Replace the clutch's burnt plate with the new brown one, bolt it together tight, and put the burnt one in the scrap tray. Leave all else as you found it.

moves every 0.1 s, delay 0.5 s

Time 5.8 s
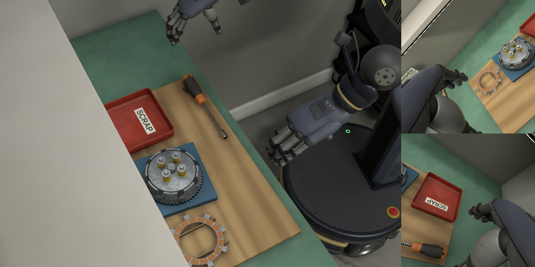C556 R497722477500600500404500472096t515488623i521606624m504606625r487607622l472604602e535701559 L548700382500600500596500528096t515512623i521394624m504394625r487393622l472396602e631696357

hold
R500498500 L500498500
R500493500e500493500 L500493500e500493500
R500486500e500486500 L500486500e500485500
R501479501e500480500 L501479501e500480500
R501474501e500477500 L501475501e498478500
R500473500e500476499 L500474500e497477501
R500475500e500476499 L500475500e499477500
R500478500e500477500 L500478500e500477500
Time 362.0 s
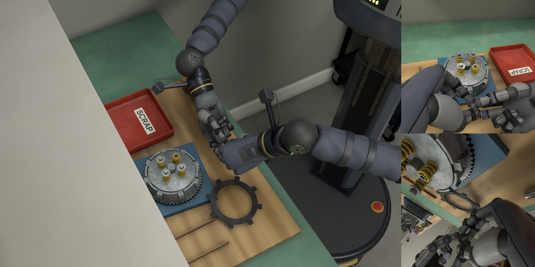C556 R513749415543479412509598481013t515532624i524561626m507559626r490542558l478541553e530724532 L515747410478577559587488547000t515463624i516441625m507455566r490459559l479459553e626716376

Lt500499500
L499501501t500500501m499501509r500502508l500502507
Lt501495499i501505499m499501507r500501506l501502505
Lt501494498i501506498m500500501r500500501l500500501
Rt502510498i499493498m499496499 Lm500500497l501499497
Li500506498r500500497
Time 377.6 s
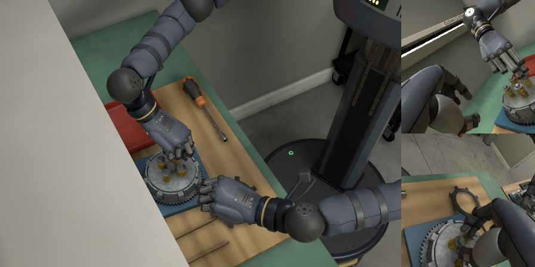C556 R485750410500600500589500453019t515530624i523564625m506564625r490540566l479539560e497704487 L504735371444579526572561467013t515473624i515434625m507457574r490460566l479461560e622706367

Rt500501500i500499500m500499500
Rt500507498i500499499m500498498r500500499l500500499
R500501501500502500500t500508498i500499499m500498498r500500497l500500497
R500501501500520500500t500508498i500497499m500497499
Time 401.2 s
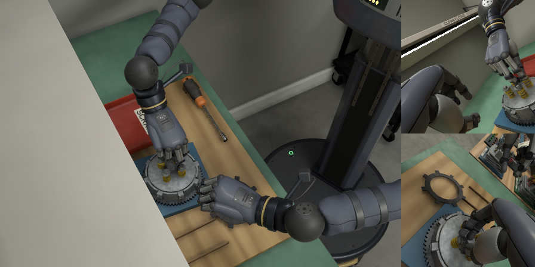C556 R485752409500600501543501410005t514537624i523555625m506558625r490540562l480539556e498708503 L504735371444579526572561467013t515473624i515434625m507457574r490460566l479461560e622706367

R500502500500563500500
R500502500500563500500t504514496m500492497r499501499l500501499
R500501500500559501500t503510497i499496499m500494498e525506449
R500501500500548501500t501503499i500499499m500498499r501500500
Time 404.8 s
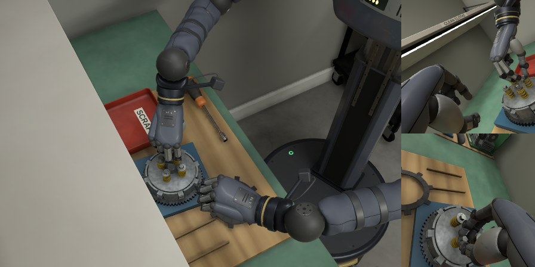C556 R485752410500600501476501403006t513537624i524556624m506559625r491540560l479539554e511720508 L504735371444579526572561467013t515473624i515434625m507457574r490460566l479461560e622706367

R500501500500543501500
R500501500500529500500t504512496r500501499l500501499
R500501500500514500500
hold
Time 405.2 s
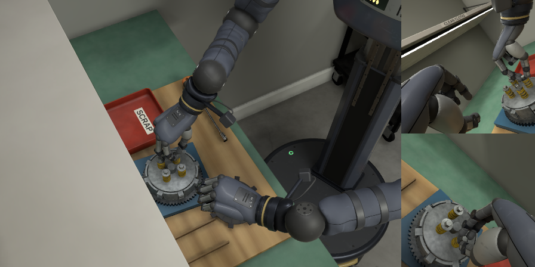C556 R485753410501600500410501457005t513537624i524556624m507559625r491540558l479540552e528731493 L504735371444579526572561467013t515473624i515434625m507457574r490460566l479461560e622706367

Rr500501499
hold
Rt502507498i499497499m500496498
R500500500t500501500i500499500m500499500r500499500
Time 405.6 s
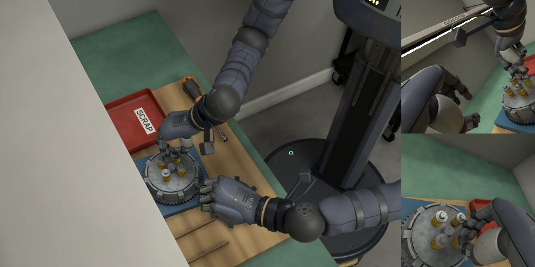C556 R485753409500600500402500519005t513537623i523556624m506558625r490541557l478541552e533730478 L504735371444579526572561467013t515473624i515434625m507457574r490460566l479461560e622706367

R500499500500496500500t500499500i500501500m500501500
R500498500500485500500t500497500i500503500m500503500
R499498500499469500500t500497500i500503500m500503500e485500532
R499499501499453500500
R499500502500443500500t501498500i500502500m500501500r500500503l500499502
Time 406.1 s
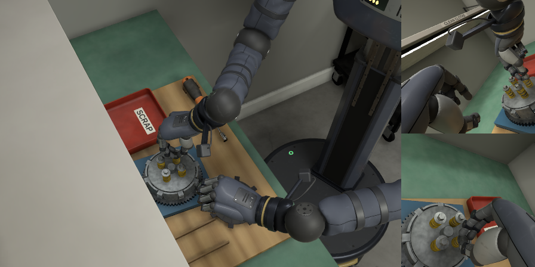C556 R485752409500600500403500523005t513537623i523556625m506559625r490543556l478542551e533730477 L504735371444579526572561467013t515473624i515434625m507457574r490460566l479461560e622706367

R500499501500440500500t501498500i500502500r500499503l500499503
R500499500499439499500i500502501r500499507l501498506
R500499499499439499500m501502500
R499498499499441499500t501499501
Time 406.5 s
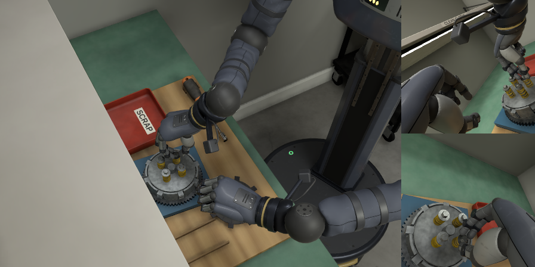C556 R485752409500600500400500500011t513534624i524559625m506561626r490541556l478542551e530731483 L504735371444579526571562467013t515473624i515434625m507457574r490460566l479461560e622706367

R499498500499444499500i500501500r500500502l500500502
R499499500498446499500r500500502l500500502
R499499500499446499500r500500502
R499499500499445499500
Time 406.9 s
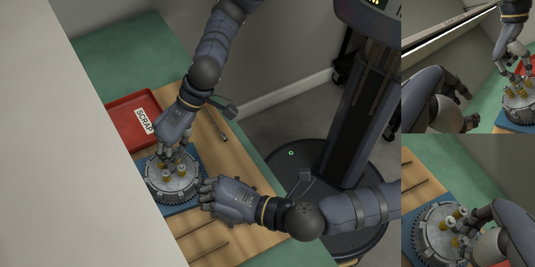C556 R486752410500600501435501424015t514532624i524561625m506562625r490540560l478540554e517724504 L504735371444579526571561467013t515473624i515434625m507457574r490460566l479461560e622706367

R499499499499443499500
R501499499499442499500t500504500i500496500m500498501r500500501l500499501
R501500499500451500500t500506500i500494500m500496501
R500501499500465500500t500506500m500495500
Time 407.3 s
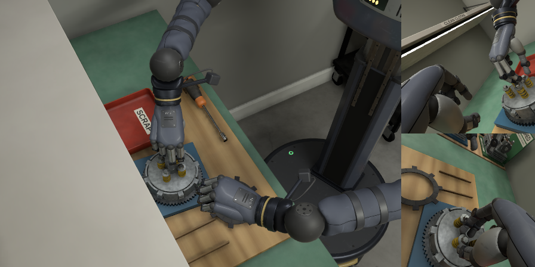C556 R486752410500600501512501401017t515531625i524562626m507563625r490540564l479540558e503712508 L504735371444579526572561467013t515473624i515434625m507457574r490460566l479461560e622706367

R500502500500490500500t500503499i500498499m500498499
R500501500500515500500t500507498i499498499m500498499r500500499l500501499
R500502501501538500500t500512495i499496498m499496497r500500497l501500497
R500502501501553500500t501514495i499495498m499494497l501500497
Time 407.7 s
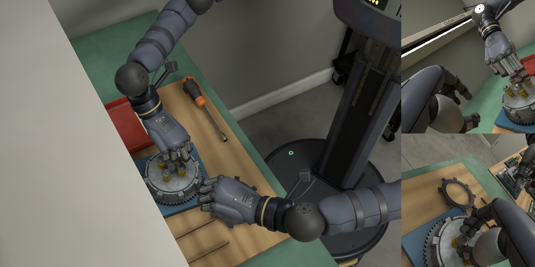C556 R485752410500600500581500441016t515532625i524562626m507563625r490540566l479539559e496705492 L504735371444579526572561467013t515473624i515434625m507457574r490460566l479461560e622706367

R501501501500557501500r500500497l501500497
R501501500500556501500t503512496i499495498m500492497r500500497l501500497
R501501500499555500500e517515532
R501501500499554500500t504512496r500500497l500500498
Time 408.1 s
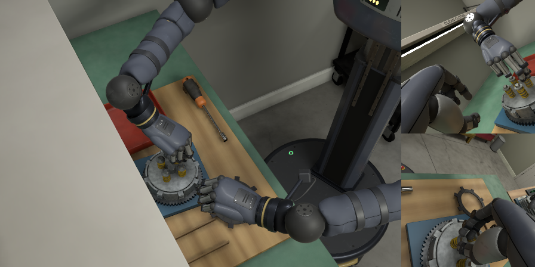C556 R485752409500600500591500457008t516535625i523557625m507559625r490540566l479539560e496703486 L504735371444579526572561467013t515473624i515434625m507457574r490460566l479461560e622706367

R501501500500554500500
R501501500500556500500m500493497r499500497l500500498e531529494
R501501499500559501500
R500501500500561501500
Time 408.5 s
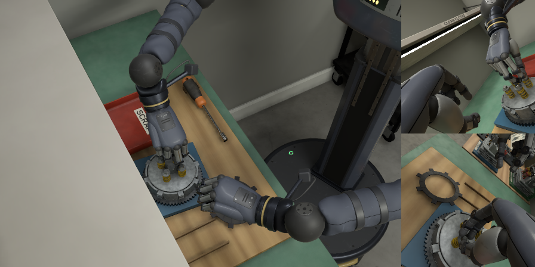C556 R485753410500600501535501406005t514537624i523556624m506559625r491540562l479539556e499709505 L504735371444579526571561467013t515473624i515434625m507457574r490460566l479461560e622706367

R500501500500562500500t506511497r500501499l500501499
R500501500500562500500t508511497m499491496
R500501499500559501500t506508498i499496499m499494498
R501501499501547501500t501502500i500499500m500499500r500499500l500499500e520503454
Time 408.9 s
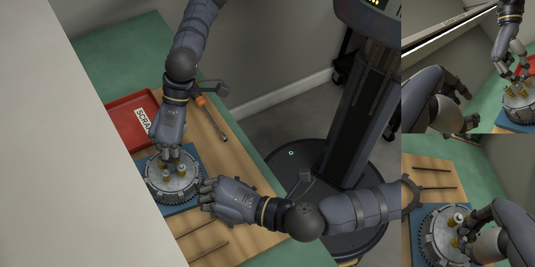C556 R485753410501600501459501409005t514537624i523556624m507559625r490540559l479539554e509718509 L504735371444579526572561467013t515473624i515434625m507457574r490460566l479461560e622706367

R501500499501529501500t500499500i500502500m500502500
R500499500501503500500t501497500i500503500m500503500l500499501
R499499501500478500500t501496500i500504500m500504500
R499498502499457500500
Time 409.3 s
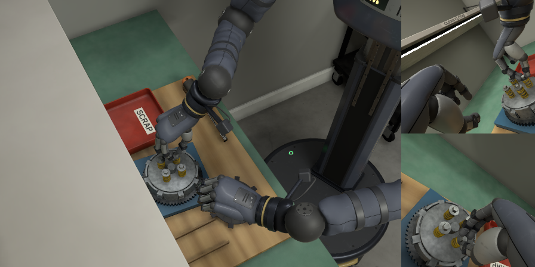C556 R485753410501600500404501473005t512537624i524556624m507559625r490540557l479540552e525729492 L504735371444579526572561467013t515473624i515434625m507457574r490460566l479461560e622706367

R500498501499445500500t501498500m500501500r500500501l501500501e472491553
R500499501499440500500t502498500i500502500r500500503l501500502
R500500500499439500500i500502501r500500504l500501504
R499500500499439500500t502498501m500501500r500500502
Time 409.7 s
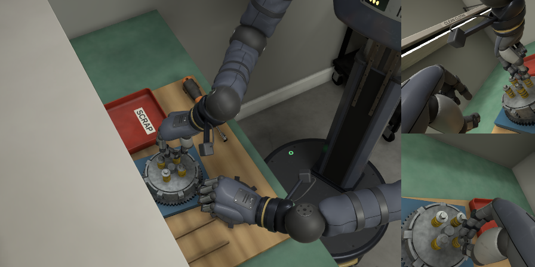C556 R486752409500600501401500514008t511536624i524557624m507561626r490539558l478539552e530730480 L504736370444579526572562467013t515473624i515434625m507457574r490460566l479461560e622706367

R499499500499441500500r500500502l500500503
R499498500499444499500r500500502
R499498500499446499500
R499498500499447499500r500500502l501500502
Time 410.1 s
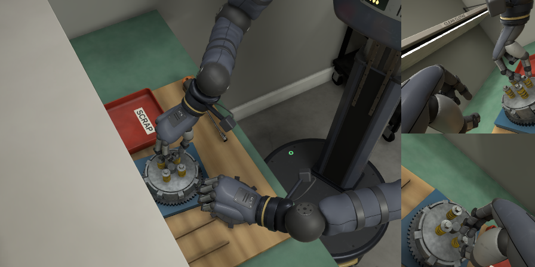C556 R486752410500600501417501444013t513533624i524561624m507562625r490539559l479539554e520726499 L504735371444579526571562467013t515473624i515434625m507457574r490460566l479461560e622706367

R499498499499447499500r500500502
R499499498499445499500
R500500499499442499500t500502500i500499500m500499500r500501502
R501500499500448500500t500506500i500495500m500496500
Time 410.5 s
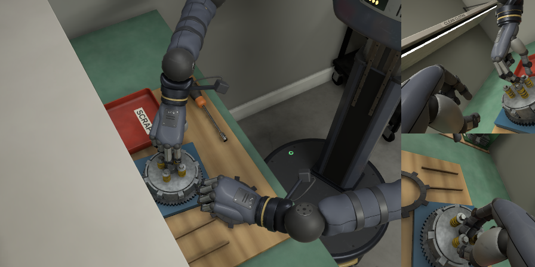C556 R486753410500600502488501401017t514531625i524562625m507563625r490539562l478539558e504713510 L504735371444579526572561467013t515473624i515434625m507457574r490460566l479461560e622706367

R501501499500460500500i500495500
R500502500500482500500t500505500i500495500m500495500
R500501500500508500500t500504498i500499499m500500499
R500502501500532500500t500509496i499498498m499498498r500500498l500500498
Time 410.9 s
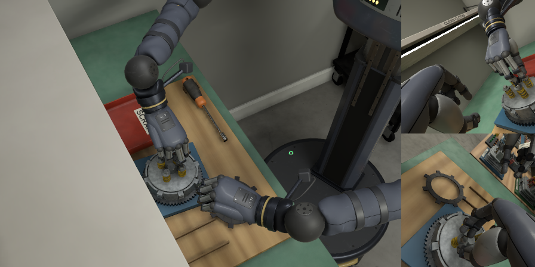C556 R485752410500600501562501421016t515531625i524562625m507562625r490539565l479539559e497706499 L504735371444579526572561467013t515473624i515434625m507457574r490460566l479461560e622706367

R500502501501550500500t501514495i499496498m499495497r500500497
R501501501500557500500l501500497
R501501500500556501500t503513496i499496499r500500497e513514545
R500501499500554501500t505512496r500500497l501500497
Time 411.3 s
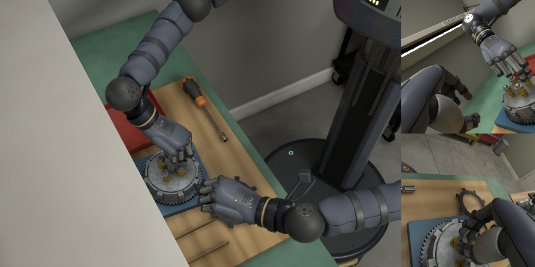C556 R485752409500600500594500466009t515534625i524558626m507559625r490540566l479539560e495702484 L504735371444579526572561467013t515473624i515434625m507457574r490460566l479461560e622706367

R500501499500553500500i499496499m500492497
R500501499499553500500t507511497r500500497l500500498e521520514
R501501499499554500500t508511497l500500498
R500501500500557501500t510511497r499500497l500500498
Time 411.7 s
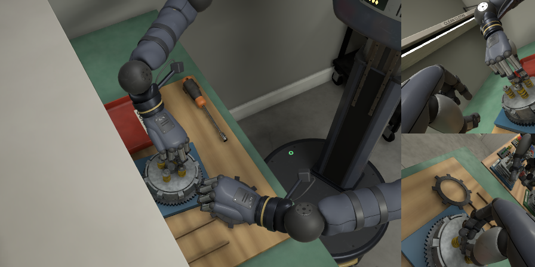C556 R485753410500600501558500418005t512538623i524556624m506560625r490540564l479539557e497706500 L504735371444579526572561467013t515473624i515434625m507457574r490460566l479461560e622706367

R500501500500560501500
R500502500500562501500t512511496i498496498m499492496r500501498l500501498 L500500499
R500502500500563501500t507511496m499494497
R500501500501562501500
